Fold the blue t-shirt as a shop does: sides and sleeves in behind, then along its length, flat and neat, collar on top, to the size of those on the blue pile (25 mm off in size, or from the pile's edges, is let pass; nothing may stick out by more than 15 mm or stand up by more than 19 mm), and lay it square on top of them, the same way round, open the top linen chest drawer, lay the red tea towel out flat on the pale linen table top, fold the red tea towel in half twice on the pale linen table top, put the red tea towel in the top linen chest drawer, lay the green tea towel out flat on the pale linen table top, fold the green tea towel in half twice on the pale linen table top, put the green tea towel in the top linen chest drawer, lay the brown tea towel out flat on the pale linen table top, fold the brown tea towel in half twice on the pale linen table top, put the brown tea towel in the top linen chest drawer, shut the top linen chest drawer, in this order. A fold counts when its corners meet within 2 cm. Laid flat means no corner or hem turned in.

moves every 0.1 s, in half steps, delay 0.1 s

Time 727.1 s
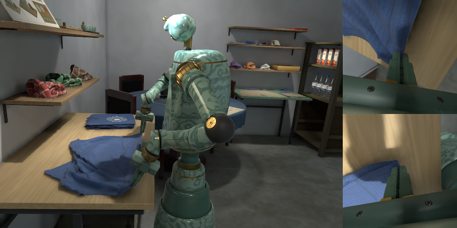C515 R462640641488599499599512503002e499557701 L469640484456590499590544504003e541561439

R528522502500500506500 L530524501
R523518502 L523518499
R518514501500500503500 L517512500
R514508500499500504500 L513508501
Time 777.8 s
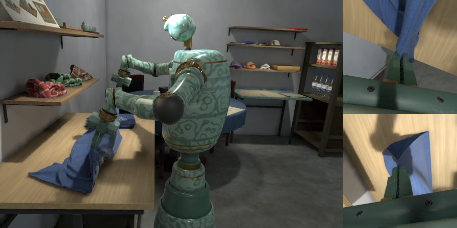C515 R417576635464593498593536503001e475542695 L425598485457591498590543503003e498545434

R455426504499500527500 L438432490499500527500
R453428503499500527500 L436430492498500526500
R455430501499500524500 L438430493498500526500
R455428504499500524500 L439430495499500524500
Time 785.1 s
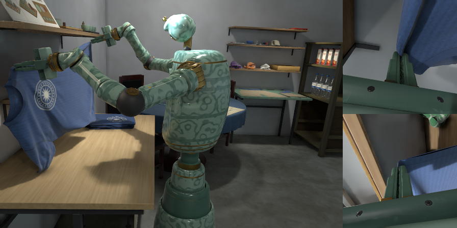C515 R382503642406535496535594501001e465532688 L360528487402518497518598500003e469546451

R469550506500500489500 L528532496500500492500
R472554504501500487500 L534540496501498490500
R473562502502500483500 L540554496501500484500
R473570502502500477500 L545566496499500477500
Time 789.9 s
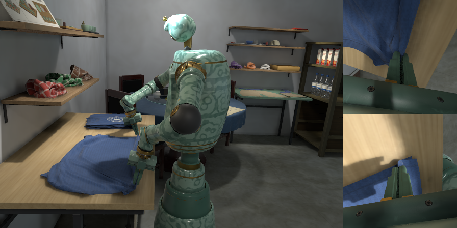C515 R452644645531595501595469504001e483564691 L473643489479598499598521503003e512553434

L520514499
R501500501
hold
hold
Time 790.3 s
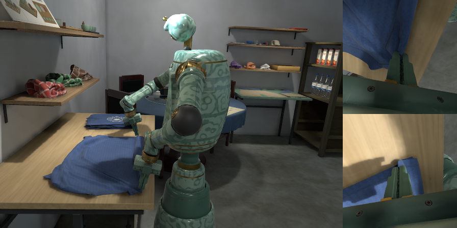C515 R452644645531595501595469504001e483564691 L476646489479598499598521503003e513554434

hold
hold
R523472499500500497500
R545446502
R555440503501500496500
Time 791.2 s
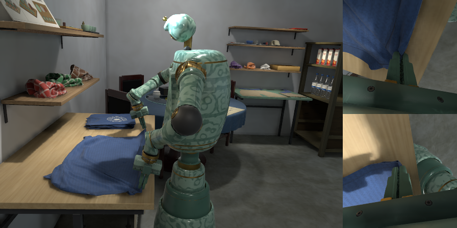C515 R467631646534594501594466503001e491554699 L476645489479598499598521503003e513554434

R561482503501500496500 L500498500
R551486502500500494500 L497496500
R540488502 L496494499
R518490501 L487484499
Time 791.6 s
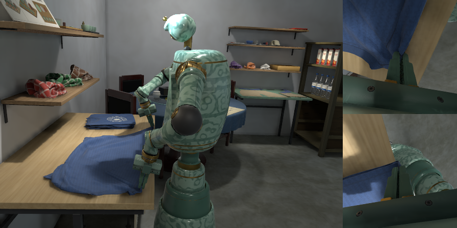C515 R478628646537593501593463503001e496550702 L475645489479598499598521503003e513553434

R499492499 L473472499500500503500
R474492498500500500500 L456456500499500507500
R458494498501500501500 L443444501500500508500
R448496497500500503500 L439440500500500508500
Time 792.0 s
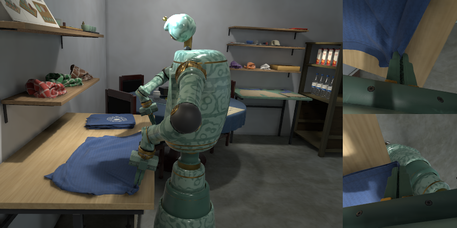C515 R476626646537593501593463503001e494551701 L468638489476597499597524503003e511551433

R442498497500500503500 L442444500500500508500
R442502497500500503500 L455456498500500508500
R442510497500500503500 L467472499499500507500
R445526497502500504500 L482486499
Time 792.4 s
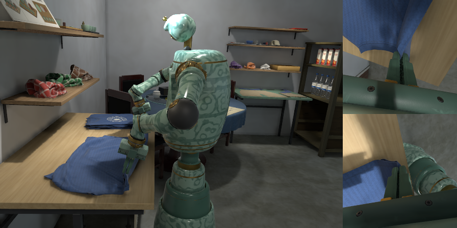C515 R464626645535594501594465503001e488554698 L457627489470595499595530503003e510548433

R445538497500500506500 L492494500
R448548497 L496496499
R452552498500500503500 L497498500
R462548500502500504500 L501502499
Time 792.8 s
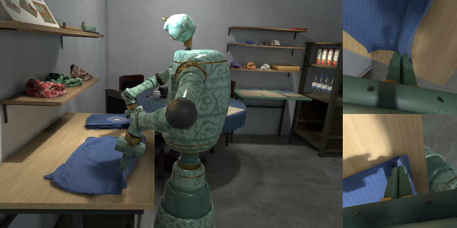C515 R453635645533594501594467503001e482561692 L455626489469595499595531503003e509549433

R476536499 L508508500501500499500
R487524499500500503500 L523520499501500496500
R492516500 L535534500501500493500
R496510499 L550548500500500492500
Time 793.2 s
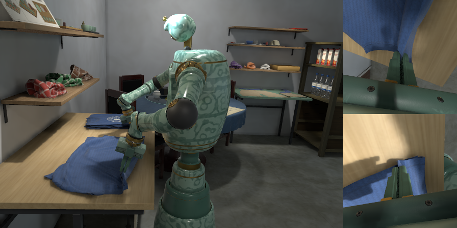C515 R448642645532595501595468503001e480564690 L458629489471596499596529503003e510549433

R497508500 L558558500500500492500
R499506501 L561558500501500490500
R500504500 L557550501500500492500
R500502500499500501500 L545538502500500494500
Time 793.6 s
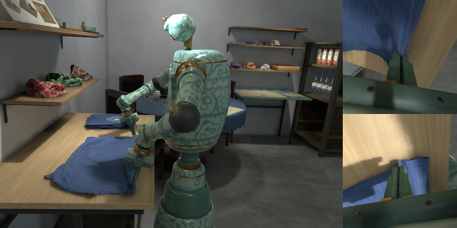C515 R447644645532595501595468503001e480565689 L470641489478597499597522503003e512553433

R501502501 L534528502
L520514499
hold
hold
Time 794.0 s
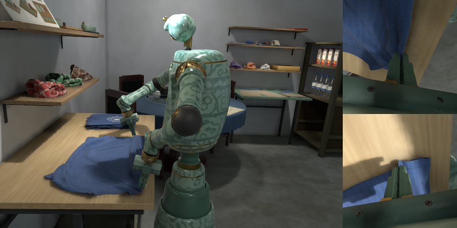C515 R447644645531595501595469503001e480565689 L476646489479598499598521503003e513554434

L500500500
R500500500500500500510 L500500500500500500510
R500500500500500500509 L500500500500500500508
hold
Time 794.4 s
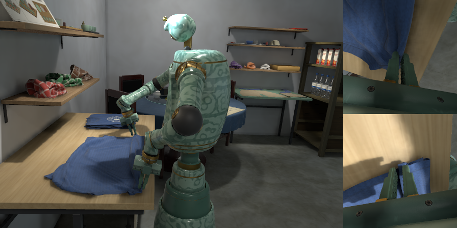C515 R447644645531595501595469503011e480565689 L476646489479598499598521503011e513554434

hold
R500498500500500500510 L500500500500500500511
L501498499
R499496499 L500496497
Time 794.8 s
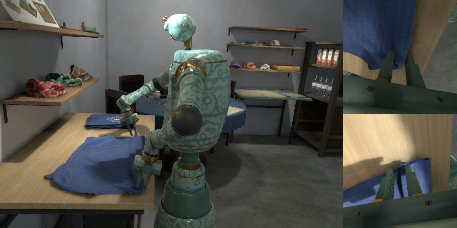C515 R447644645531595501595469503020e480565689 L476646489479598499598521503022e513554434

R496488502 L503490491
R493478504 L504482487
R489468506 L505474480
R483460506501500501504 L504470473499500499503
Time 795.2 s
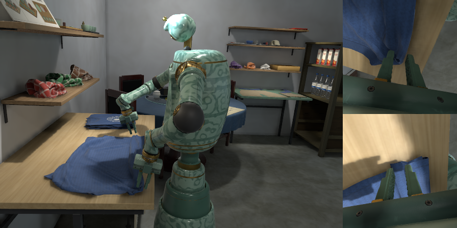C515 R446640645531595501595469503020e480563690 L476642486479598499598521503022e515549432

R480458503500500506500 L498472470500500494500
R479460502500500511504 L488476469500500489500
R476460502500500514500 L475478468501500484500
R473456499499500516504 L467478468501500484505
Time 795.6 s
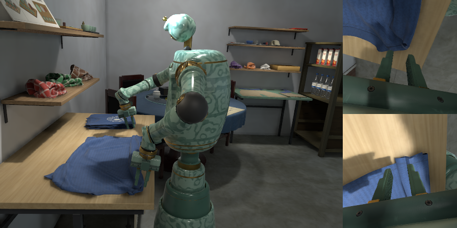C515 R441631646524597501597476503028e480559692 L474637480486599499599514503025e516542431

R473456499499500516500 L460474476502500486500
R472456501499500516504 L456470483501500487500
R470456499500500514500 L450460491501500490500
R470454499500500514500 L443452499500500494504
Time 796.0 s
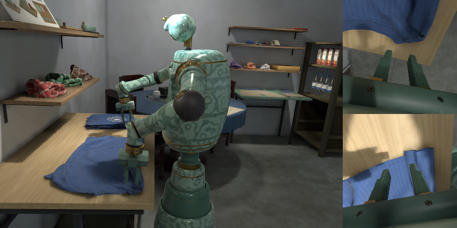C515 R435622646513599500599487503036e480555694 L465630476495600500600505503030e513542431

R470454499499500510500 L435440505500500494500
R473456499499500507500 L431434506
R473456496500500506500 L432432507500500494500
R473456494 L435434510
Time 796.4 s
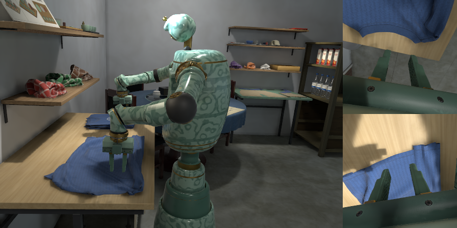C515 R429612645506600500600494503036e478552694 L450617476499600500600501503034e506545433

R473456494499500504500 L440436514500500497500
R472456495499500504500 L445440517
R472454495500500506500 L450442521
R470456494 L454446525
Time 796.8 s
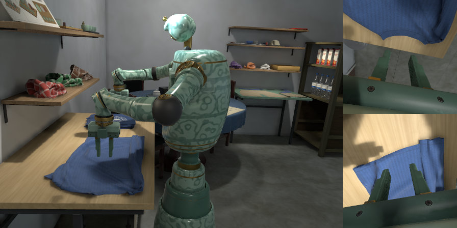C515 R422603644503600500600497504036e475549693 L438604480500600500600500503034e495547436

R470454491500500506500 L455446529
R473458494 L460450531
R484472496500500503500 L475468520
R494490497
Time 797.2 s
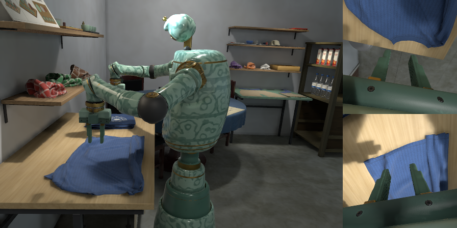C515 R417595643501600500600499504036e471546691 L430595485500600500600500503034e486547440

hold
hold
hold
hold
R484520499500500500503 L511516529500500500506
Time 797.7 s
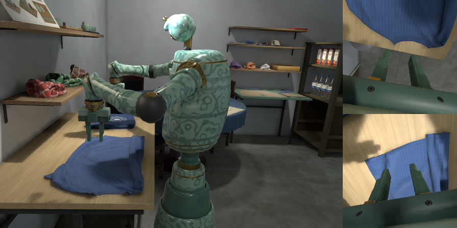C515 R417595643500600500600500504036e471546690 L430595485500600500600500504034e486547440

R469538498500500500504 L520534557500500500510
R462548497 L523544572
R459548497500500500503 L524544570500500500504
R460546495 L524542570
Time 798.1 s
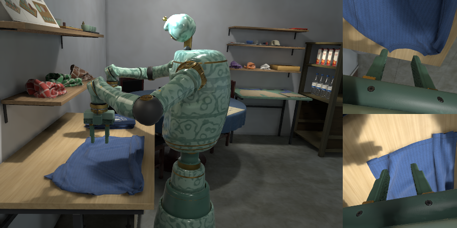C515 R410603642501600500600499504043e467551686 L434602497500600500600500503048e481552444

R462546494500500503500 L524542570500500500504
R460546495 L523542569
R460546498500500503504 L523542569500500500504
R460546495 L524542570
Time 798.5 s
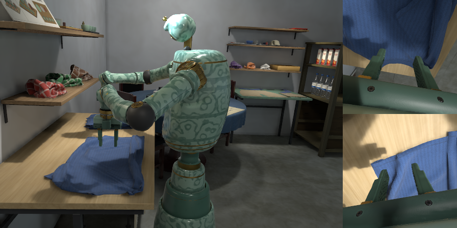C515 R402613641501600500600499503047e462557679 L439611512500600499600500504056e475559451

R460546495499500501503 L524542567501500501504
R460546495 L524542570
R465542497 L523538563
R476526496 L515524542
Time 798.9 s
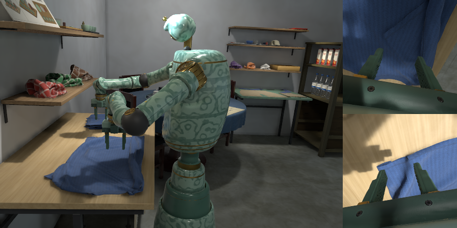C515 R394622641501600499600499504050e458561671 L444620526500600500600500504060e470567461

hold
R499498499
R501500499501500501500
hold
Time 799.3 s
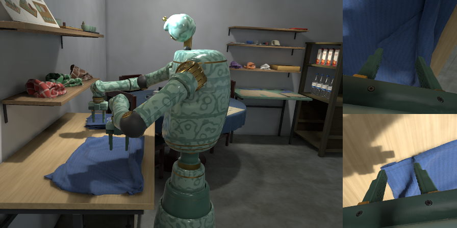C515 R392625640500600499600500503050e457562670 L445622530500600500600500504060e470568462

hold
L499534499500500500490
L497566494500500500480
L496576493
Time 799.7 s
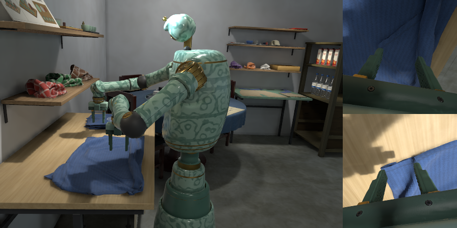C515 R392625640500600500600500504050e457562670 L444627530500600500600500504043e472572463

L494568494500500500490
R501498501 L497560497
L500552497
L501544499
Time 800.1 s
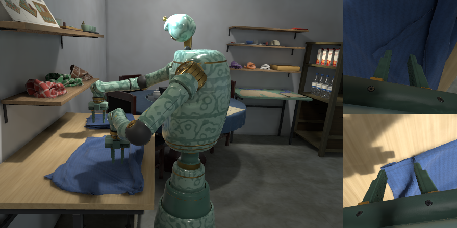C515 R392625641500600500600500504050e458562670 L443641529501600500600499504030e475578465

L500536500
L500524500
L500512500
L501504499
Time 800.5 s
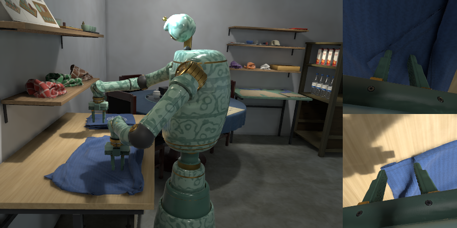C515 R392625641500600500600500504050e458562670 L443648529500600500600500504030e477580466

hold
hold
L500502500500500500494
hold
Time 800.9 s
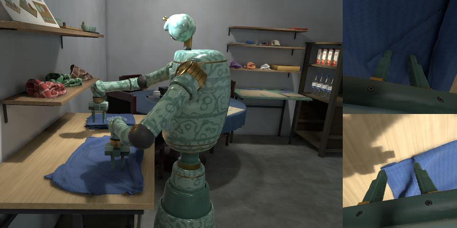C515 R392625641500600500600500504050e458562670 L443648528500600500600500504024e477580466

hold
L501502499500500500497
hold
hold
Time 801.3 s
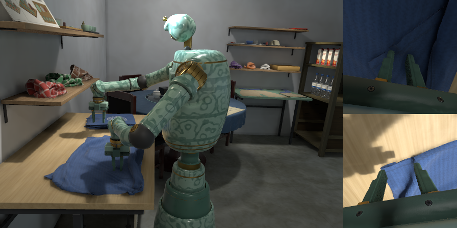C515 R392625641500600500600500504050e458562670 L443648528500600500600500504022e477580466

L503502500500500500496
hold
hold
L501502499500500500494
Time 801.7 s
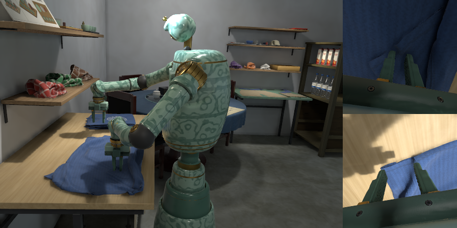C515 R392625641500600500600500504050e458562670 L443648528500600500600500504018e477580466

hold
L501502499499500499497
L501502499499500499494
L500502500500500500495
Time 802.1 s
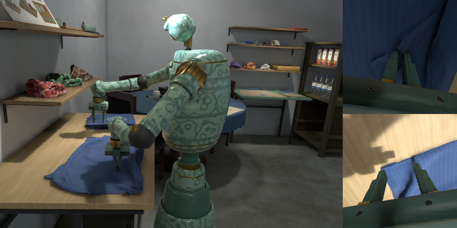C515 R392625641500600500600500504050e458562670 L443648528500600500600500503004e477580466

hold
L503502500
hold
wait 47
L500486500
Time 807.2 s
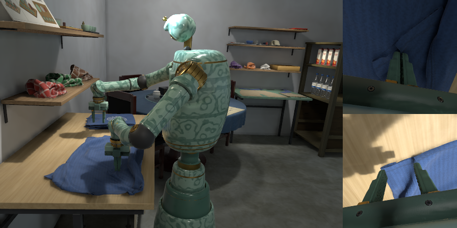C515 R392625641500600500600500504050e458562670 L443648528500600500600500503002e477580466

L499472499
L496468499
L492476500
L489486500
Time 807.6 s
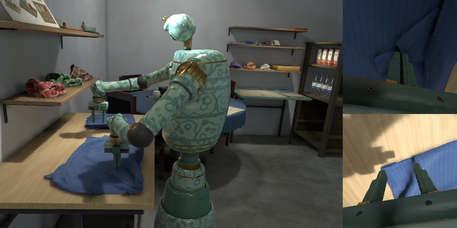C515 R392625641500600500600500504050e458562670 L443643528500600500600500503002e475578465

L484494499
L479496499
L472496498
L467498497
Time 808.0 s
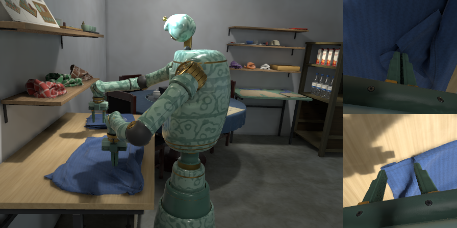C515 R392625641500600500600500504050e458562670 L439642528500600500600500503002e473577466

L463498495
L457498495
L455498496
L470498497
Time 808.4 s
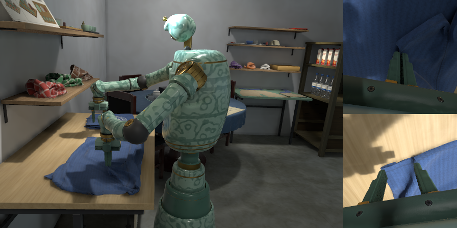C515 R392625641500600500600500504050e458562670 L430642527500600500600500503002e470576469

L490498499
hold
hold
hold
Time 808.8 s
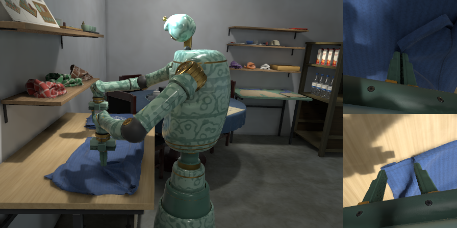C515 R392625641500600500600500504050e458562670 L428641527500600500600500503002e469576469

L484492499
L470484499
L472484501
L484494499
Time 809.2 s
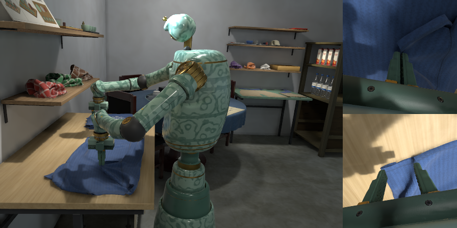C515 R392625641500600500600500504050e458562670 L424640527500600500600500503002e467574471

L503514497
L517532497
L523534497
L520526499500500500509
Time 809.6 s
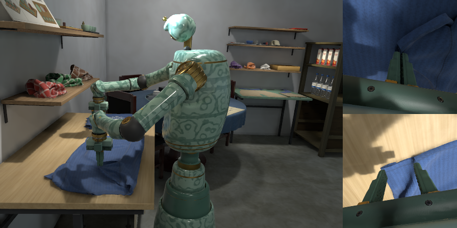C515 R392625641500600500600500504050e458562670 L425643526500600500600500503002e469576471

L513512501
hold
hold
hold
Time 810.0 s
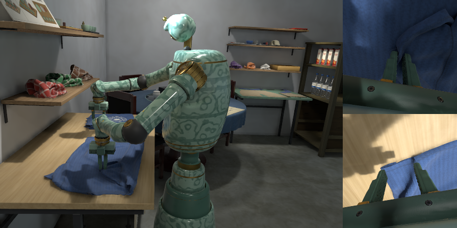C515 R392625641500600500600500504050e458562670 L427646526500600500600500503011e470577470

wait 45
L500500500500500500511
hold
L500498500
hold
L501496499
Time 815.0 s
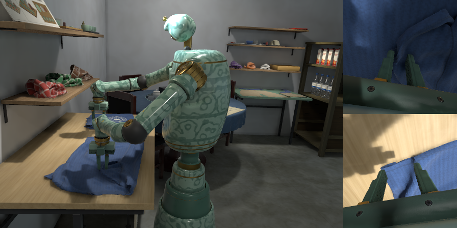C515 R392625641500600500600500504050e458562670 L426646526500600500600500503022e470577471

L501488499
L500476497500500500504
L498462496
L498452493
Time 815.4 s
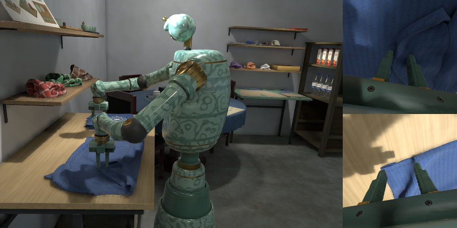C515 R392625641500600500600500504050e458562670 L426641526500600500600500503026e469575469

L497448489500494500500
L494446486500490500505
L491444478500488500500
L486438468500488500500
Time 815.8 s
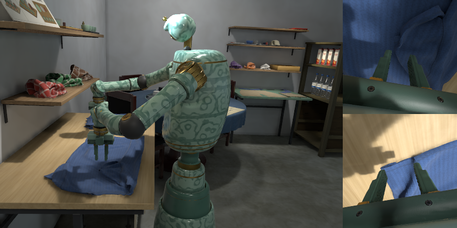C515 R392625641500600500600500504050e458562670 L425630523499600500600501509031e468569465

L485436461501488499500
L482432455501488499505
L480430451499490499500
L479428450499490499500
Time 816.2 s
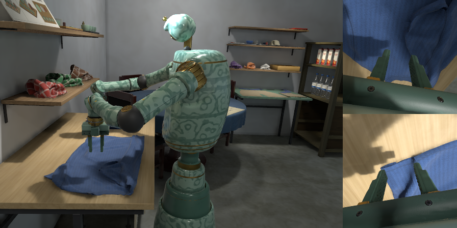C515 R392625641500600500600500504050e458562670 L421616513500600500598500518036e468560458

L486454465
L495484487
hold
L501500501
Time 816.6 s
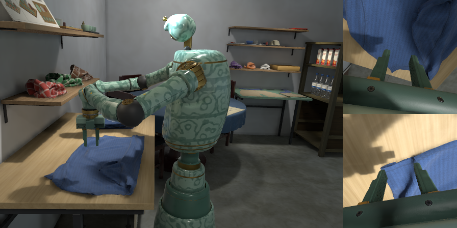C515 R392625641500600500600500504050e458562670 L419610509500600500598500520036e468556456

hold
hold
hold
L501502499
hold
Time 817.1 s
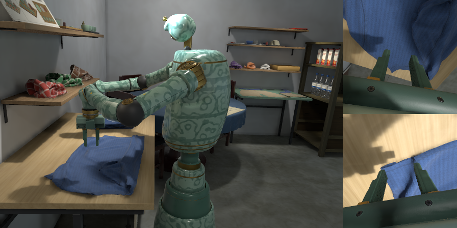C515 R392625641500600500600500504050e458562670 L419610509500600500598500520036e468556456

L500500500500498500500
hold
L501498501
R498500496499508501500 L492500500500494503500
